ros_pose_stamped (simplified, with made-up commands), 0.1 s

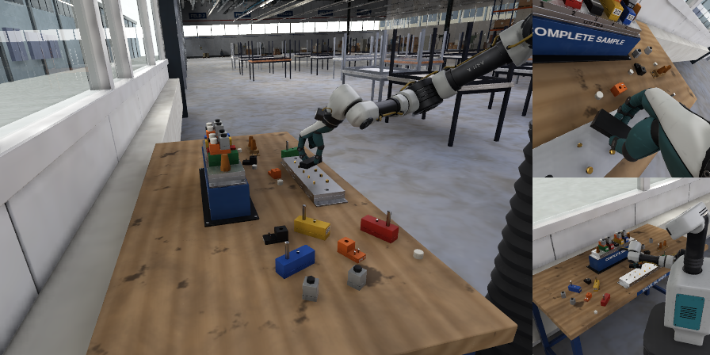R 371 -653 977, 0 0 -100, 10 -100 0, 24, tips 15 28 124, 23 67 125, 7 67 125, -10 43 56, -22 42 51. Base. Camera 1155 8 1327, -62 -69 -37, -74 67 -4
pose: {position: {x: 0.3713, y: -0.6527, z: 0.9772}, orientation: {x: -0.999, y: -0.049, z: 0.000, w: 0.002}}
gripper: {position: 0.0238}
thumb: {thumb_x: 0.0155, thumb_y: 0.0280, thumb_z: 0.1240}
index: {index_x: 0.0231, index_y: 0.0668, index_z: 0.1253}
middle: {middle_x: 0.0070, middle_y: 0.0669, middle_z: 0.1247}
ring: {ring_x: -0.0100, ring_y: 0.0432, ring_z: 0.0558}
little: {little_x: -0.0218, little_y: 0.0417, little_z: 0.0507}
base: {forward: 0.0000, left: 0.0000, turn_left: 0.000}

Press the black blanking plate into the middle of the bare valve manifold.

pose: {position: {x: 0.3528, y: -0.6702, z: 0.9724}, orientation: {x: -0.996, y: 0.086, z: 0.000, w: 0.003}}
gripper: {position: 0.0089}
thumb: {thumb_x: 0.0188, thumb_y: 0.0609, thumb_z: 0.1101}
index: {index_x: 0.0212, index_y: 0.0498, index_z: 0.1194}
middle: {middle_x: 0.0059, middle_y: 0.0511, middle_z: 0.1179}
ring: {ring_x: -0.0101, ring_y: 0.0435, ring_z: 0.0556}
little: {little_x: -0.0211, little_y: 0.0409, little_z: 0.0515}
base: {forward: 0.0000, left: 0.0001, turn_left: 0.000}
